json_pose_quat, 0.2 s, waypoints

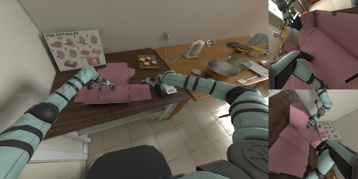R 565 -208 62, 31 3 -95, 50 85 19, 29, tips 13 11 90, 13 68 91, 5 37 63. L 609 102 23, 11 20 -97, -6 98 19, 81, tips 13 11 103, 18 -89 104, 3 -90 105. Base. Head -11 43. Camera 152 -16 579, 60 -14 -79, -19 -98 3
{"right": {"position": [0.565, -0.208, 0.062], "rotation": [0.147, 0.272, 0.949, 0.056], "gripper": 0.029, "thumb": [0.013, 0.011, 0.090], "index": [0.013, 0.068, 0.091], "middle": [0.005, 0.037, 0.063]}, "left": {"position": [0.609, 0.102, 0.023], "rotation": [0.059, -0.022, 0.993, 0.098], "gripper": 0.081, "thumb": [0.013, 0.011, 0.103], "index": [0.018, -0.089, 0.104], "middle": [0.003, -0.090, 0.105]}, "base": [0.000, 0.000, 0.000], "head": [-0.191, 0.757]}

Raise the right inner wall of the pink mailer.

{"right": {"position": [0.563, -0.221, 0.035], "rotation": [0.151, 0.284, 0.945, 0.054], "thumb": [0.014, 0.011, 0.091], "index": [0.013, 0.068, 0.092], "middle": [0.005, 0.037, 0.062]}, "left": {"position": [0.607, 0.104, 0.008], "rotation": [0.049, -0.019, 0.991, 0.123], "thumb": [0.013, 0.010, 0.103], "middle": [0.005, -0.099, 0.105]}, "head": [-0.189, 0.757]}
